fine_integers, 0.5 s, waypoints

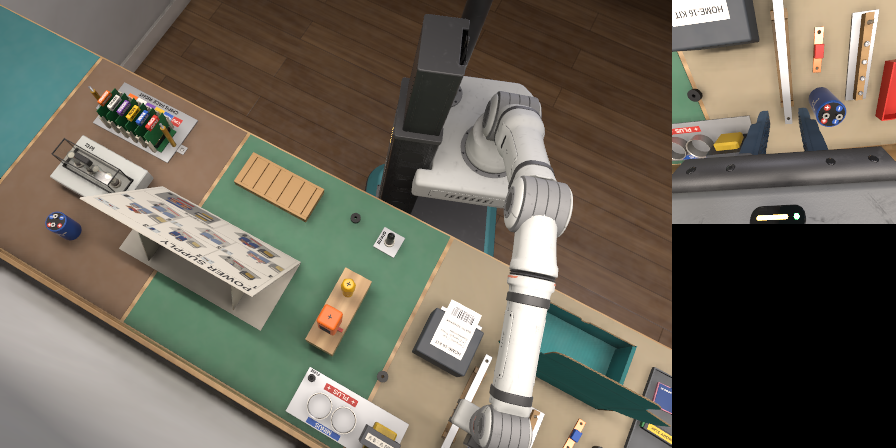R 25 -687 974, 1 0 -100, 93 -37 1, 34. Base. Camera -249 -671 2080, -5 31 -95, 99 16 0
2468,-68683,97432,25939,17626,79,3357,0,0,0

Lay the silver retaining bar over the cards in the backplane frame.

2799,-68695,84828,25895,17619,69,3358,0,0,0
